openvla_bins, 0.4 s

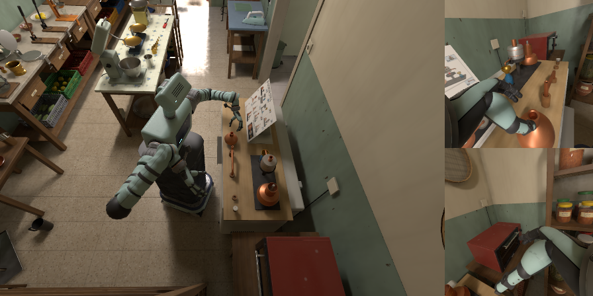R -74 150 860, 77 31 56, 7 82 -56, 81, tips 13 -10 103, 18 89 104, 3 90 105. L 81 -140 1391, -38 82 42, -79 -52 31, 50, tips 13 -8 104, 18 -70 106, 4 -70 106. Base. Camera 1245, 4 -55 -84

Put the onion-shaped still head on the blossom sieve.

128 128 128 128 128 128 255 128 128 128 128 128 128 128 128 128 122 149 146 128 128 128 123 128 125 128 127 130 128 128 130 128 128 128 128
